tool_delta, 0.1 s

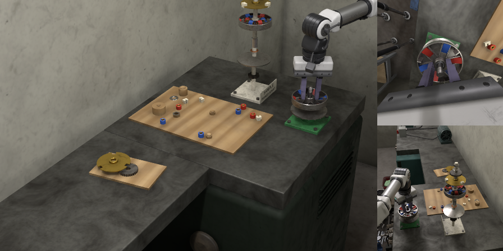R 342 896 1615, -1 100 0, -100 -1 5, 30. Base. Camera 1856, -2 52 85, 100 3 0

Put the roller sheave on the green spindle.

R500500502500500500494
